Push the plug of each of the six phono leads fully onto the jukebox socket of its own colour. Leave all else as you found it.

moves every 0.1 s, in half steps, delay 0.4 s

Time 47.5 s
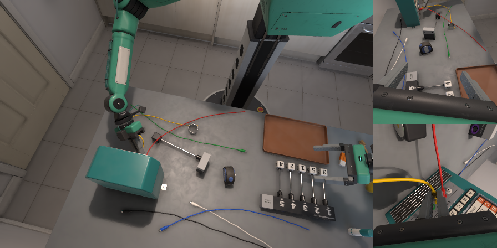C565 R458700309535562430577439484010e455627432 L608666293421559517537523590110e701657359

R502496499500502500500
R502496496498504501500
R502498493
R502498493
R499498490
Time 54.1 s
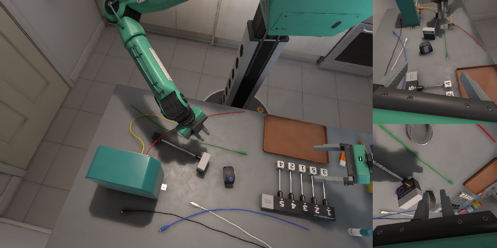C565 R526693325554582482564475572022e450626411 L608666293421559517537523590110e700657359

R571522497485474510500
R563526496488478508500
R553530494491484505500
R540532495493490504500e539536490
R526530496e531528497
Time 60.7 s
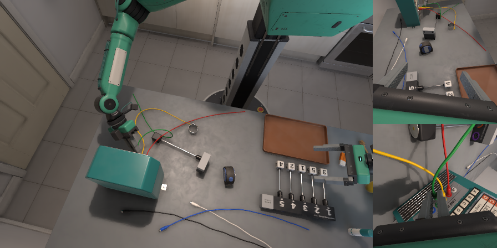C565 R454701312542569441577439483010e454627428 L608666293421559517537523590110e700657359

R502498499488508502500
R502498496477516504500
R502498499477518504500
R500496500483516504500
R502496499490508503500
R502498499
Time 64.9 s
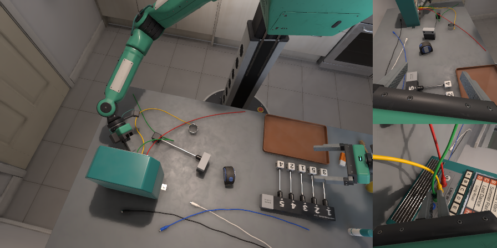C565 R453701306549540423553416489010e468646425 L608666293421559517537523590110e700657359

hold
R504498505500500500512
hold
hold
R503496503
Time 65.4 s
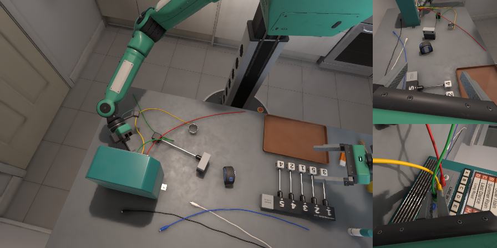C565 R453701306548539422551415489010e469647426 L608666293421559517537523590110e701657359

R498492507
R492484518
R487478527
R483474533e488480523
R482474531e488478523
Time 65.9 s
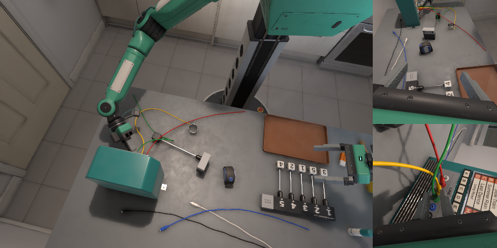C565 R453701306548539422551415489022e469646427 L608666293421559517537523590110e700657359

R485478529
R490484519
R498492510
hold
R501496502
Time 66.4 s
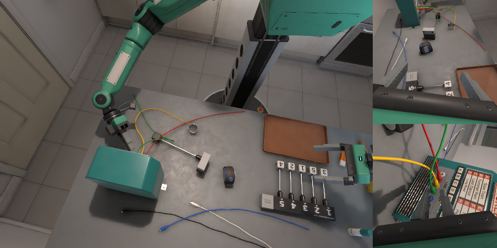C565 R449695314548539422551415489022e467641433 L608666293421559517537523590110e700657359

hold
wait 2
Re519522494
Re538542489
Re545548485
R503498500e544548481
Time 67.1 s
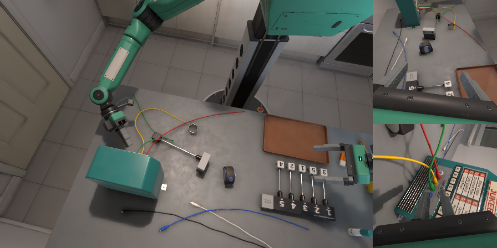C565 R448694315549539422551415489022e466641434 L608666293421559517537523590110e700657359

Re538540480
hold
hold
hold
R520492502502504506500
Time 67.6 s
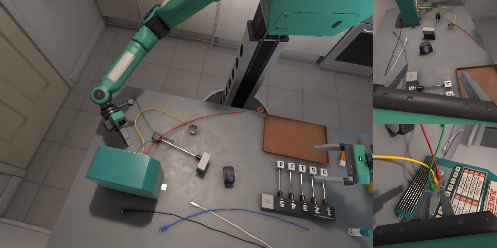C565 R448694315549539422551415489022e478653431 L608666293421559517537523590110e700657359

R540484497505508512500
R559476495507512515500
R572472491510518518500
R580470489514520522500
R585468488517522523500e497478537
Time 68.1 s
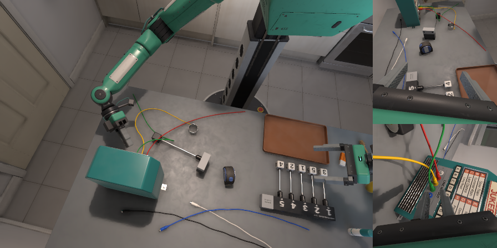C565 R450693315546542421554417487022e480653434 L608666293421559517537523590110e700657359

R586470484517522523500e512502514
R585474480515522521500e538534486
R583480471518522521500e563562460
R579484464521522522500e575574431
R575494452521524522500e575574407
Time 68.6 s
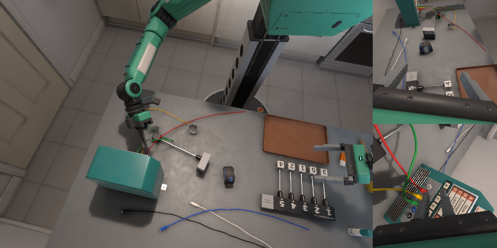C565 R471686312522558422564431467022e482649445 L608666293421559517537523590110e700657359

R570502440523524520500
R557512428523524517500
R540520418523522517500
R524524411523520515500
R509526408523520515500
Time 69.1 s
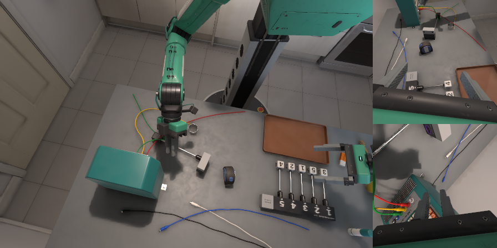C565 R493683301493573432566453442022e501667425 L608666293421559517537523590110e700657359

R494528407522518513500
R486528407520518512500
R480530409519516507500
R475532416518514506500
R473534426515512505500e508458398
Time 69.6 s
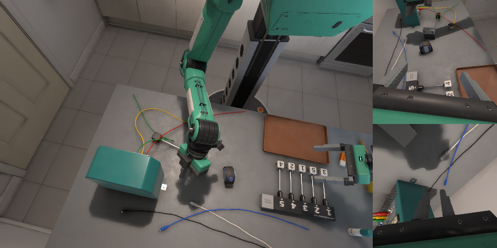C565 R500689276469583454557477421022e513672387 L608666293421559517537523590110e700657359

R474534436512510505500e504458412
R474536451508508503500
R476538465506506500500
R477536480503502500500
R484530490
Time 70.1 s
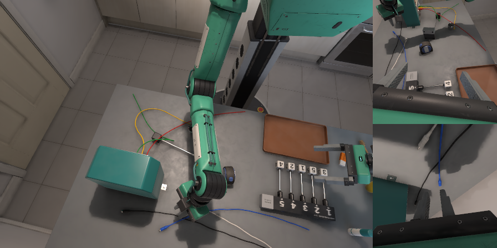C565 R494698252457586474545496411022e517662357 L608666293421559517537523590110e701657359

R490518498
hold
hold
hold
R488516502
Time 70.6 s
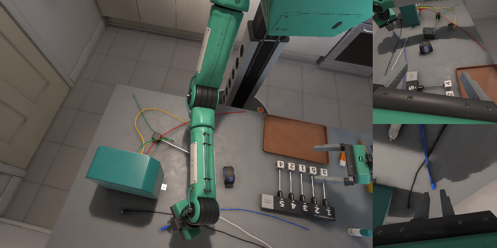C565 R488708245455587480542500409022e517657350 L608666293421559517537523590110e701657359

R476536500502500499500
R475540498502500496500
R480532496
R487524498
R492516499500500500500
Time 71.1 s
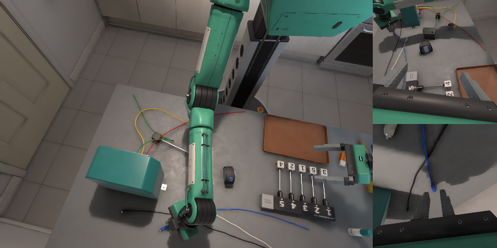C565 R485712244455587480542500409022e517657349 L608666293421559517537523590110e701657359

R496508501
hold
hold
R501500502500500500478
hold
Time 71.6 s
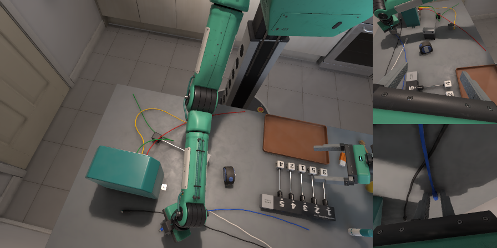C565 R481719243457588480542500409022e516654346 L608666293421559517537523590110e701657359

hold
hold
R501488504
R504468507
R515444511
R530430517499498498500
